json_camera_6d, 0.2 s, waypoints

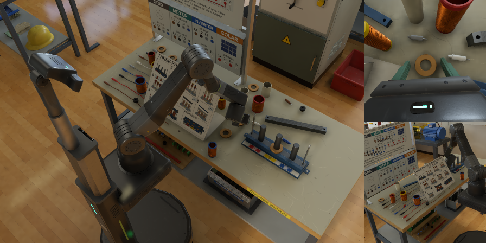R 293 -9 1825, 24 13 96, 93 25 -27, 80. Base. Camera 1437, -5 -63 -77
{"arm": {"position": [0.293, -0.009, 1.825], "rotation": [0.275, -0.960, 0.056, 0.931, 0.251, -0.265], "gripper": 0.080}, "base": [0.000, 0.000, 0.000]}

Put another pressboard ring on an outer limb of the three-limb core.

{"arm": {"position": [0.293, -0.009, 1.825], "rotation": [0.274, -0.960, 0.055, 0.931, 0.250, -0.267], "gripper": 0.045}, "base": [0.000, 0.000, 0.000]}
